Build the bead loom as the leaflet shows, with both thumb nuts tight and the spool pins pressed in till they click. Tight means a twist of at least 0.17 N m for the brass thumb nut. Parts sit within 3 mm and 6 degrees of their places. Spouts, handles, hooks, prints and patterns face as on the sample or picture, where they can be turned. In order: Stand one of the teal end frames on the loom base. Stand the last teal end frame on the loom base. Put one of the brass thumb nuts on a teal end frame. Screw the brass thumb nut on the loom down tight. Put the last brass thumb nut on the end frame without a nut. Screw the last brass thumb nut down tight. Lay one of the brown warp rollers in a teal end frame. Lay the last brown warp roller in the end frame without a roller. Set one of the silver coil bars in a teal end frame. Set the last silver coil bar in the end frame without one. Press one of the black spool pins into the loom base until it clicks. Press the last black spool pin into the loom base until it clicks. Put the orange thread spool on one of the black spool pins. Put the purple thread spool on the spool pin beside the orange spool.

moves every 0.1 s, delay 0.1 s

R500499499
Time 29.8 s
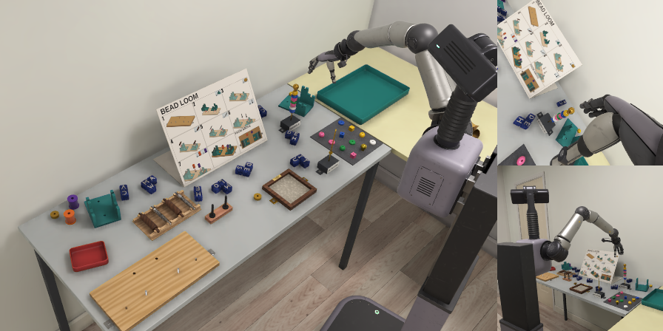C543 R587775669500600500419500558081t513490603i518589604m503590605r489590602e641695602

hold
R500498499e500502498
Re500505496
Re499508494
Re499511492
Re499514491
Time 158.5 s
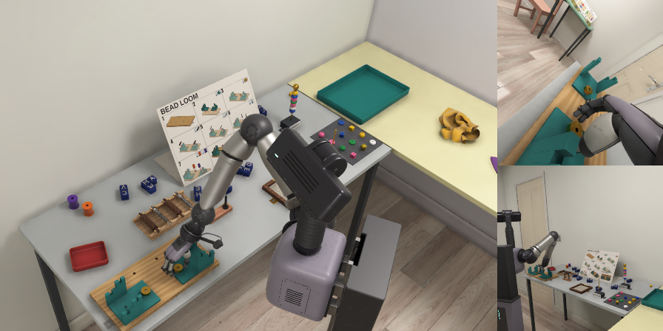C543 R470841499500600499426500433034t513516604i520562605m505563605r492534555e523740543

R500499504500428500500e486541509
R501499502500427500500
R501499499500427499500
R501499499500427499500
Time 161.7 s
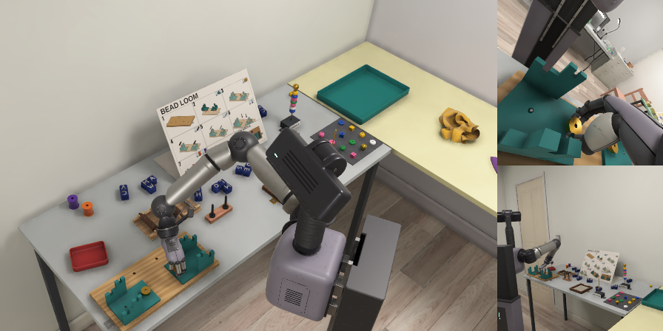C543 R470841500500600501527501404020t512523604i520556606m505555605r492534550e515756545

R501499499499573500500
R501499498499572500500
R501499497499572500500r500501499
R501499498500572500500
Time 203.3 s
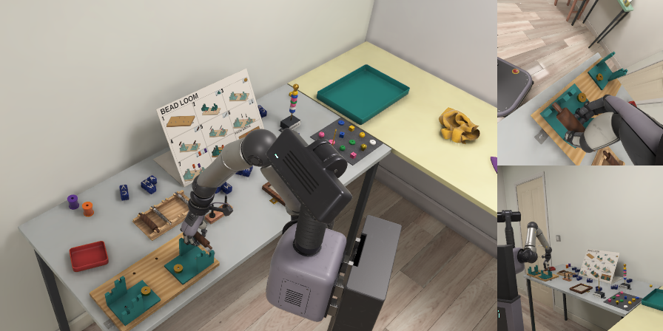C543 R486826515526593525432536436017t513524604i520553606m505554605r492536547e522716497

hold
R500500499
hold
R500500499
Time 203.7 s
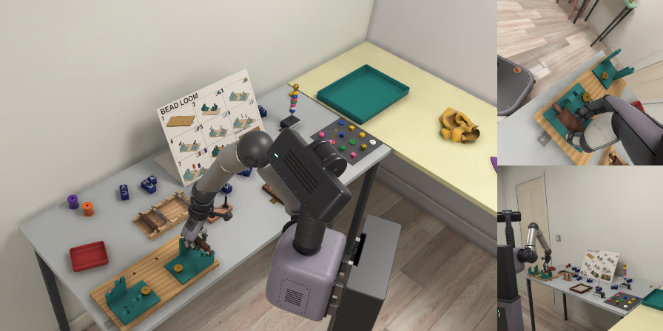C543 R486829515527593526433537436017t513524604i520553606m505554605r492536547e520717498

R500502499
R501505499501502500500
R501507499501503501500
R501509499
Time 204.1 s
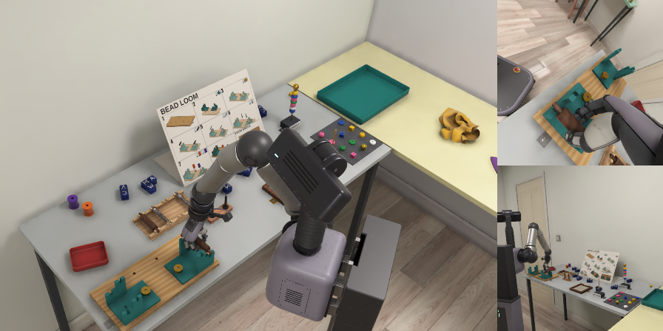C543 R486830515527593526432538437017t513524604i520553606m505554605r492536547e520717499

R500511500
R500512500
R500511500
R500507499
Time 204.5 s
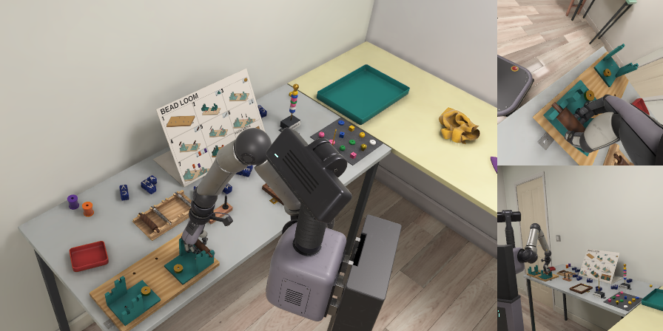C543 R486834515527593526431537438017t513524604i520553606m505554605r492536547e518719502

hold
hold
hold
Rt501509498i499495499m500497499
Rt500503500i500498500m500499500
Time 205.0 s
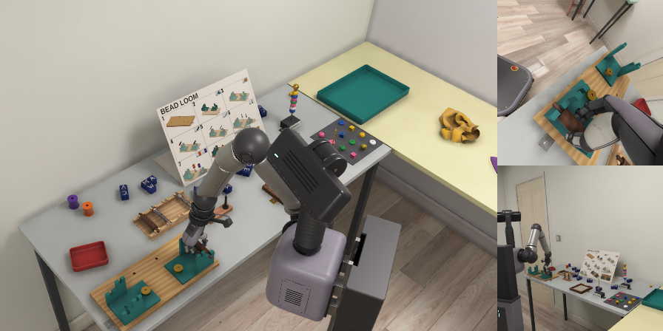C543 R486835515527593526431537438017t513524604i520553606m505554605r492536547e518720504

Rt500499500i500501500m500501500
Rt500498500i500502500m500502500
Rt500497500i500504500m500503500
R500498499t500496500i500504500m500504500
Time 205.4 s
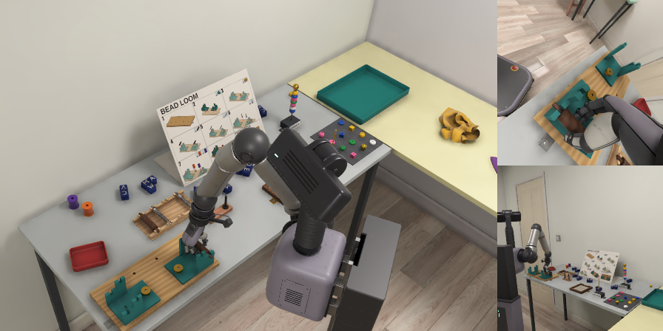C543 R486835515527593526431537438021t512522605i520555606m505556605r492536547e518720504

R497490497t500494500i500507500m500506500r500499504
R495478495r500498505
R493462498498499502500t500497500r500498507e517484474
R490451504496499505500i500501499e524481480
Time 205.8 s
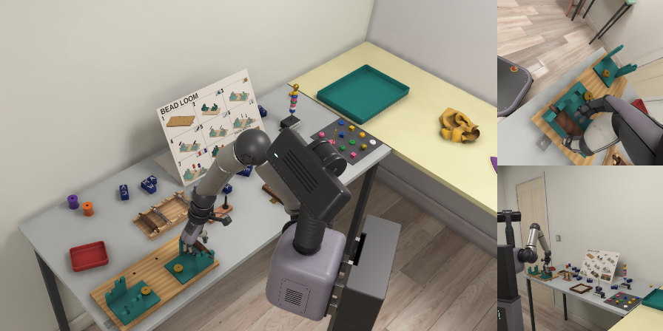C543 R485833514527593526431537438031t512517605i520561606m505561605r492535550e519718501

R478458518494499507500r500500503e514490500
R464472531493500507500r500500502e499503519
R453487542493500507500e484516533
R448495546493500507500e478524540
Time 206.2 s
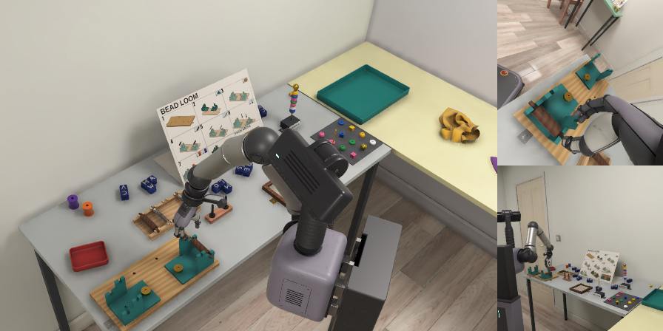C543 R479819518521596521429529435033t512516605i520562605m505562605r492534555e523715499

R447499547494499507500e477529541
R447500547494499507500e477534541
R448504547494499508500e477540542
R450510545493499508500e478547542
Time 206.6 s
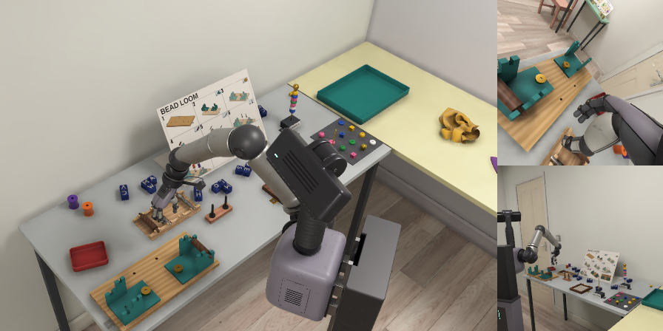C543 R461818532514598513428519433033t512516605i520562605m505562605r492534555e515723511

R457525539493500509500
R467539531493500509500
R480543519494500508500
R490538510496500507500
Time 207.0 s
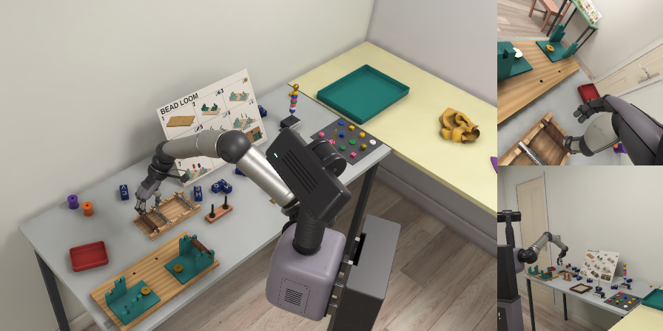C543 R444827546505600503428506431033t512516605i520562605m505562605r492534555e508740525

R496524503
R499512500
hold
hold
